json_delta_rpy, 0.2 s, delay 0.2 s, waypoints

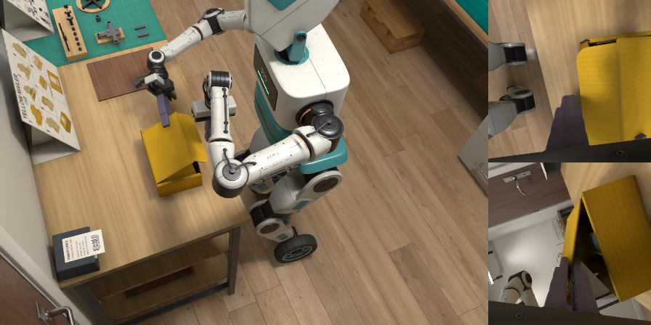R 447 -72 119, 8 99 -15, -48 -9 -87, 7. L 330 23 130, 14 1 -99, 99 4 14, 0. Base. Camera 552 903 1424, -20 -49 -85, -95 30 5

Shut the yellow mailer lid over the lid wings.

{"right": {"position": {"x": 0.2, "y": 0.0, "z": -0.6}, "rotation": {"roll": -0.3, "pitch": 0.1, "yaw": -0.1}, "grip": 0.00}, "left": {"position": {"x": 48.8, "y": -0.6, "z": -26.9}, "rotation": {"roll": -0.1, "pitch": 0.0, "yaw": 0.0}}, "base": {"forward": 0.0, "left": -0.2, "turn_left": 0.0}}
